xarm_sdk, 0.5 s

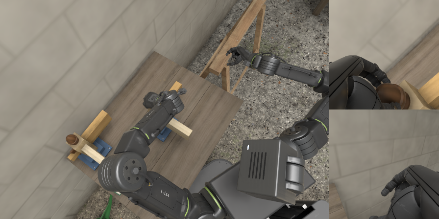R 522 -291 237, 42 49 -77, 85 -51 14, 23, tips 12 15 104, 13 64 105, 6 37 62, -8 33 55, -18 33 50. L 496 116 273, 0 1 -100, -93 -36 -1, 29, tips 16 -18 105, 20 -60 105, 4 -60 105, -8 -36 47, -19 -35 42. Base. Camera 142 232 1147, 33 -15 -93, -53 -85 -6
right.set_servo_cartesian([521.9, -290.9, 236.5, 170.0, -38.9, 65.5])
right.set_gripper_position(242)
right.move_thumb(12.4, 14.8, 104.5)
right.move_index(12.9, 63.9, 105.1)
right.move_middle(5.6, 36.8, 61.9)
right.move_ring(-8.1, 33.3, 54.9)
right.move_little(-18.2, 32.9, 49.9)
left.set_servo_cartesian([495.8, 116.2, 272.6, -179.6, 0.7, -68.9])
left.set_gripper_position(305)
left.move_thumb(15.8, -18.5, 104.5)
left.move_index(19.7, -60.2, 104.9)
left.move_middle(4.0, -59.8, 105.1)
left.move_ring(-8.2, -36.2, 46.7)
left.move_little(-18.6, -35.1, 42.3)
base.move(0.0, 0.0, 0.0)

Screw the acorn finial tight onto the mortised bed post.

right.set_servo_cartesian([522.1, -291.0, 236.5, 169.9, -38.9, 65.5])
right.set_gripper_position(243)
right.move_thumb(12.3, 14.9, 104.5)
right.move_middle(5.6, 36.8, 62.0)
right.move_little(-17.9, 32.9, 49.4)
left.set_servo_cartesian([496.0, 115.8, 272.0, -179.7, 0.7, -69.4])
left.set_gripper_position(431)
left.move_thumb(14.8, -10.9, 104.6)
left.move_index(19.9, -66.6, 105.1)
left.move_middle(3.9, -65.9, 105.1)
left.move_ring(-8.2, -35.2, 49.7)
left.move_little(-18.6, -34.1, 45.3)
